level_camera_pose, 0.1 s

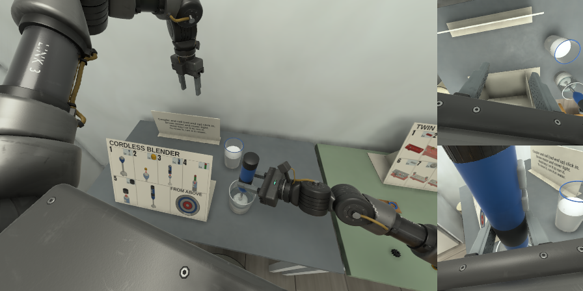R 88 503 272, -81 35 46, 49 0 87, 44. L -111 354 589, 0 100 0, 84 0 -55, 64. Base. Head 22 50. Camera 727, 0 77 64, 100 0 0
R522626318419535546549500587044 L472589397500600500584500445064 B500500500 E500500

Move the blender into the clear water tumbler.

R522628318419535546549500587034 L472588397
